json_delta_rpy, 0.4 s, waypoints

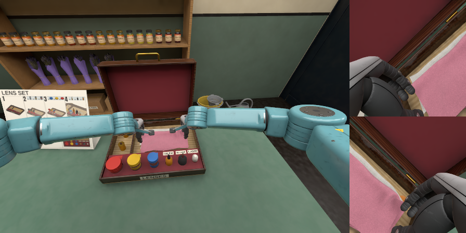R 555 -93 99, 0 0 -100, 100 2 0, 28, tips 15 25 125, 21 68 125, 4 68 125. L 550 117 98, 1 0 -100, -100 -1 -1, 28, tips 15 -26 124, 21 -69 126, 4 -68 125. Base. Head -5 42. Camera 131 -7 594, 74 -6 -67, -9 -100 0

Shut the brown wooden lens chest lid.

{"right": {"position": {"x": -20.9, "y": -49.7, "z": 72.9}, "rotation": {"roll": 0.5, "pitch": 0.0, "yaw": -0.5}, "thumb": {"thumb_x": 0.0, "thumb_y": 0.1, "thumb_z": 0.0}, "index": {"index_x": 0.0, "index_y": -0.1, "index_z": 0.0}, "middle": {"middle_x": 0.0, "middle_y": -0.1, "middle_z": 0.0}}, "left": {"position": {"x": 16.5, "y": -16.8, "z": 144.2}, "rotation": {"roll": -0.1, "pitch": -11.8, "yaw": -0.1}, "grip": 0.30, "thumb": {"thumb_x": 0.0, "thumb_y": 1.0, "thumb_z": 0.0}, "index": {"index_x": 0.0, "index_y": -1.0, "index_z": 0.0}, "middle": {"middle_x": -0.2, "middle_y": -0.7, "middle_z": -0.1}}, "base": {"forward": -0.1, "left": 0.2, "turn_left": 0.0}, "head": {"pan": 0.1, "tilt": 0.0}}
